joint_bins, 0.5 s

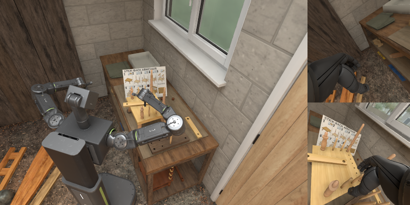R joints 137 65 -117 131 76 -72 79, 465 -221 338, 9 11 -99, 98 -17 7, 56, tips 12 5 105, 17 74 106, 3 74 105, -11 75 102, -22 73 92. L joints 112 63 -123 98 66 -61 92, 575 373 183, 6 -20 -98, -71 -70 10, 52, tips 13 -7 104, 17 -72 105, 3 -72 105, -10 -72 102, -23 -74 92. Torso joints 648. Base. Camera -462 -539 1243, 70 21 -68, 30 -96 2

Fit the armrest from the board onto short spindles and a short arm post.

132 166 122 90 120 114 96 177 128 128 128 128 128 128 128 128 128 128 128 128 128 128 128 128 128 128 128 128 128 128 165 128 128 128 128 128 128 128 128 128 128 128 128 128 128 128 128 128 128 128
